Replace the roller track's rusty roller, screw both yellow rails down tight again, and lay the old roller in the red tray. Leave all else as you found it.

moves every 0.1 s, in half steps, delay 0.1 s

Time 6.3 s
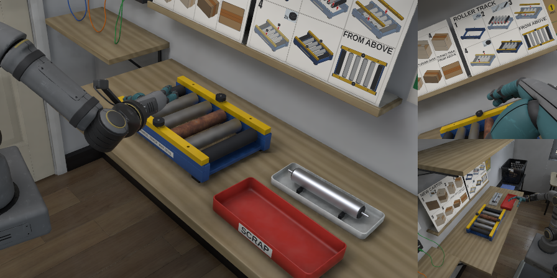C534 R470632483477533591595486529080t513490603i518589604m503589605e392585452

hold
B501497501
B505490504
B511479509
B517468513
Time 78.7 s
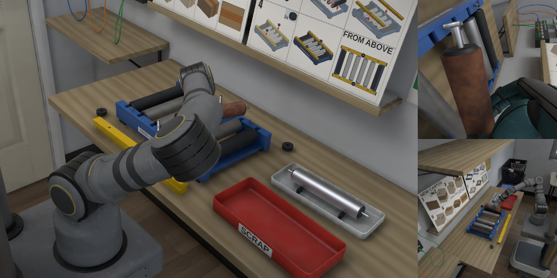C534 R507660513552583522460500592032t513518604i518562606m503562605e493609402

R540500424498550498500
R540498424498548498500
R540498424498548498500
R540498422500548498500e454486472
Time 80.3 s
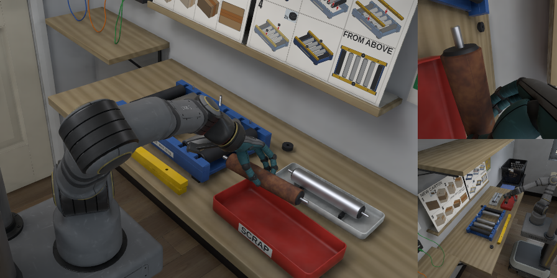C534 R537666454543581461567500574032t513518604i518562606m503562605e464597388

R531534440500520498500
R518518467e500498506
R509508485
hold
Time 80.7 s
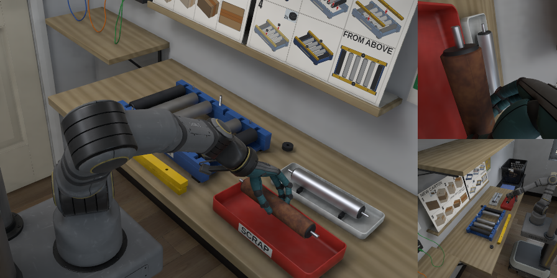C534 R542673441538581455576500564032t513518604i518562606m503562605e464597388

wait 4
R500500502
hold
hold
hold
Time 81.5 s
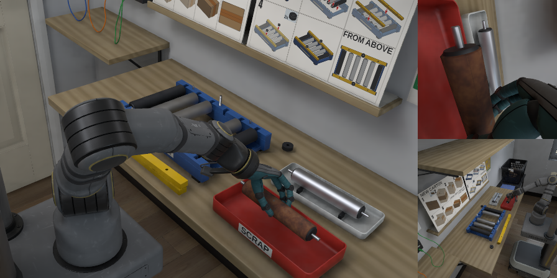C534 R543673441538581455577500564032t513518604i518562606m503562605e464596389

R500520502
R500540502
R500556502
R500556502
R500548502
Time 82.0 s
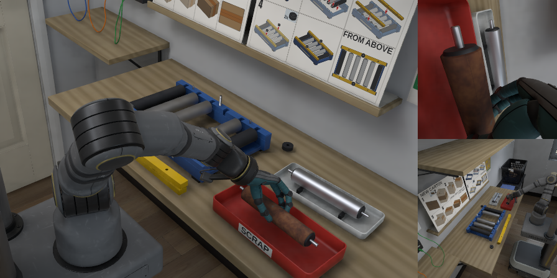C534 R543679441538581455577500564032t513518604i518562606m503562605e468597390

R500536502
R500522502
hold
R500502500
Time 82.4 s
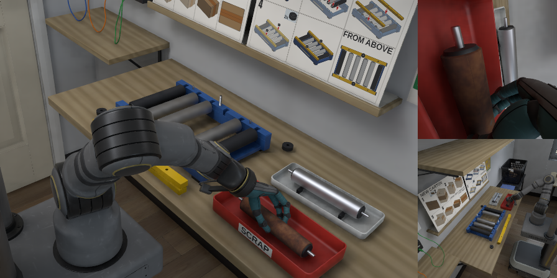C534 R543686441538581455577500564032t513518604i518562606m503562605e473600390

hold
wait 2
Rt500516496i499489497m501494498
Rt500505499i500496499m500498499
Rt500499500i500501500m500501500
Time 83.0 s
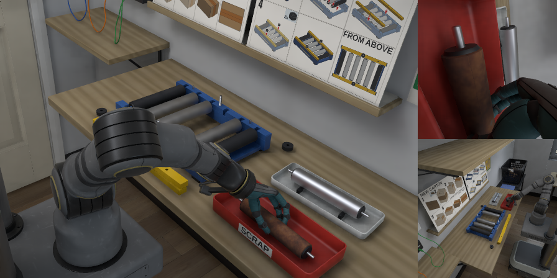C534 R543686441538581455577500564033t513517604i518562605m504563605e474600390

Rt500499500i500502500
R502496500t500499500i500502500m500502500
R500492500t500498500i500502500m500503500
R498476504t500494500i500505500m500506500
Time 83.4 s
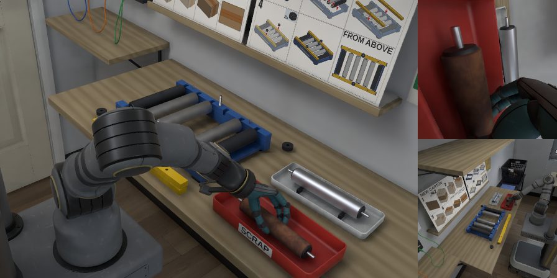C534 R543686441538581455577500564037t513515605i518565605m504565605e473600390

R495458512t500489500i500510500m500510500
R495432524t500485500i499514500m500514500
R502418540t500483500i499517500m500517500
R525430561500496502500i499512500m500512500
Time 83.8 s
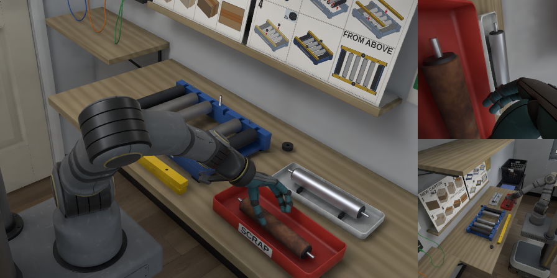C534 R542676445538581455577500564066t513501605i518579606m504579606e467596392

R552452579502494504500
R573472590502492504500
R581480594504492502500e583520554
R579484592504492502500e585534546
